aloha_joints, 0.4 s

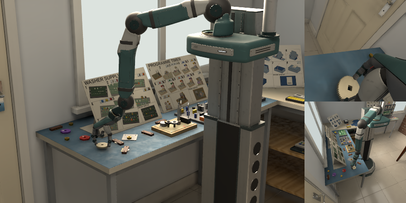R joints 56 95 82 -35 8, 360 -413 804, 8 3 -100, 46 -89 1, 35, tips 15 8 124, 15 73 125, 6 44 67. Torso joints 942. Base. Camera 1553 1124 1625, -67 -68 -31, -71 71 -1
[0.981, 1.651, 1.436, -0.606, 0.137, 0.36, 0.015, 0.008, 0.124, 0.015, 0.073, 0.125, 0.006, 0.044, 0.067, 0.942, 0.000, 0.000, 0.000]

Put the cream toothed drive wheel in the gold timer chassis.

[1.076, 1.493, 1.685, -0.698, 0.135, 0.21, 0.015, 0.016, 0.124, 0.016, 0.067, 0.124, 0.006, 0.045, 0.065, 0.942, 0.000, 0.000, 0.000]
